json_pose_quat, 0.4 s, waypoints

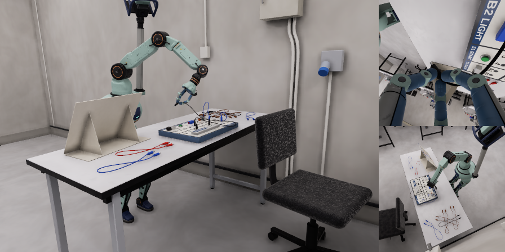R 445 71 922, -32 -59 -74, 89 -47 -1, 7, tips 0 -17 147, 9 3 144, -9 2 143. Base. Camera 1603 -1239 1174, -62 75 -23, 78 63 -3
{"arm": {"position": [0.445, 0.071, 0.922], "rotation": [0.181, 0.797, 0.484, -0.312], "gripper": 0.007, "thumb": [0.000, -0.017, 0.147], "index": [0.009, 0.003, 0.144], "middle": [-0.009, 0.002, 0.143]}, "base": [0.000, 0.000, 0.000]}

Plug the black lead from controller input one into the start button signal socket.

{"arm": {"position": [0.494, 0.034, 0.922], "rotation": [0.255, 0.893, 0.277, -0.247], "gripper": 0.000, "index": [-0.001, 0.001, 0.139], "middle": [0.001, 0.002, 0.138]}}
